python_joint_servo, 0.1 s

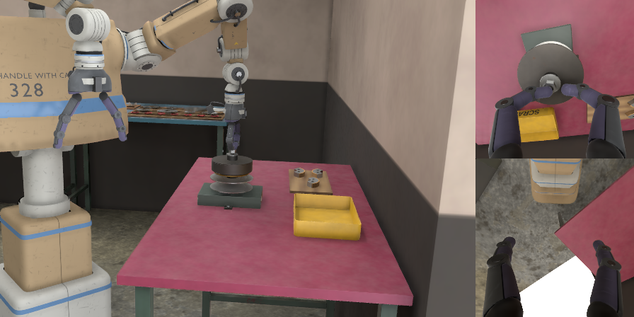R joints 127 -9 -98 98 -70 33 110, 283 9 280, 0 0 -100, 0 100 0, 126, tips 0 -74 146, 0 74 147. L joints 126 24 104 132 48 6 63, 125 541 156, 1 0 -100, -60 80 0, 12, tips 0 18 130, 0 -11 126. Torso joints 539. Base. Camera 1329 -482 513, -74 64 -23, 65 76 3
right.servo_j([2.217, -0.161, -1.719, 1.705, -1.215, 0.583, 1.926])
right.gripper.move(0.126)
right.move_thumb(0.000, -0.074, 0.146)
right.move_index(0.000, 0.074, 0.147)
left.servo_j([2.206, 0.427, 1.812, 2.295, 0.830, 0.106, 1.094])
left.gripper.move(0.012)
left.move_thumb(0.000, 0.018, 0.130)
left.move_index(0.000, -0.011, 0.126)
torso.move(0.539)
base.move(0.000, 0.000, 0.000)

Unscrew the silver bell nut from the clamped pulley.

right.servo_j([2.217, -0.159, -1.718, 1.709, -1.215, 0.582, 1.928])
left.servo_j([2.175, 0.401, 1.827, 2.305, 0.847, 0.098, 0.804])
left.gripper.move(0.011)
left.move_thumb(0.000, 0.014, 0.130)
left.move_index(0.000, -0.012, 0.131)
